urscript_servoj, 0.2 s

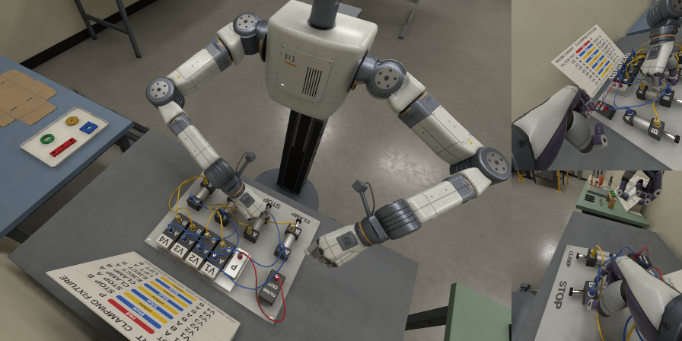R joints 67 28 -92 96 93 -44 -7, 436 48 75, -33 11 -94, 31 95 0, 21, tips 15 22 124, 16 72 125, 7 43 74, -10 40 66, -21 40 59. L joints 39 69 -42 112 86 -51 -1, 515 261 193, -1 -22 -98, -82 57 -12, 17, tips 17 -25 106, 17 -69 108, 7 -44 74, -10 -40 66, -22 -39 59. Torso joints 764. Base. Camera 814 211 897, -51 -26 -82, -50 87 3
servoj([1.1771, 0.4854, -1.6066, 1.6703, 1.6305, -0.7685, -0.1275]) # right
rq_move(199) # right
set_thumb([0.015, 0.022, 0.124]) # right
set_index([0.016, 0.072, 0.125]) # right
set_middle([0.007, 0.043, 0.074]) # right
set_ring([-0.010, 0.040, 0.066]) # right
set_little([-0.021, 0.040, 0.059]) # right
servoj([0.6852, 1.2127, -0.7258, 1.9481, 1.5089, -0.8962, -0.0160]) # left
rq_move(210) # left
set_thumb([0.017, -0.025, 0.106]) # left
set_index([0.017, -0.069, 0.108]) # left
set_middle([0.007, -0.044, 0.074]) # left
set_ring([-0.010, -0.040, 0.066]) # left
set_little([-0.022, -0.039, 0.059]) # left
set_torso([0.764])
set_base([0.000, 0.000, 0.0000])

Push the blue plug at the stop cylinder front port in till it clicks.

set_index([0.015, 0.072, 0.125]) # right
set_middle([0.007, 0.043, 0.075]) # right
set_little([-0.022, 0.040, 0.059]) # right
servoj([0.7189, 1.1947, -0.7234, 1.8791, 1.5666, -0.9818, 0.0508]) # left
set_thumb([0.017, -0.025, 0.107]) # left
set_index([0.017, -0.069, 0.107]) # left
set_little([-0.021, -0.039, 0.059]) # left
set_base([0.000, 0.000, -0.0004])
